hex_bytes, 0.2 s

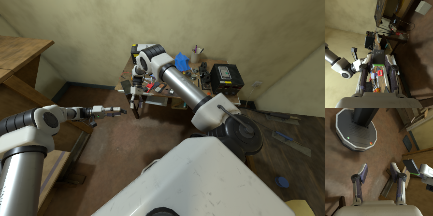R -177 631 413, -6 66 -75, -65 -60 -47, 60. L -277 591 347, 96 22 18, -18 95 -24, 33. Camera 739, 0 84 54, 100 0 0

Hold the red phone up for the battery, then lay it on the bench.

7906DF72F9E573AAA758D74472F81A73F79A4FBFEA
